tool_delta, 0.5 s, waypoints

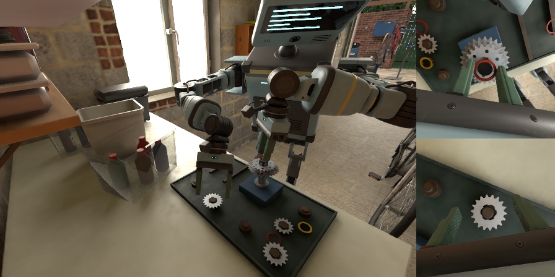R -5 421 443, -13 81 -57, -98 0 22, 80. L 154 314 492, -14 99 -2, -9 0 100, 34. Base. Camera 480, -2 46 89, 100 5 0

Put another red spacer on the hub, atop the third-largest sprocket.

R495500506 L501502509509482501490 B500500500
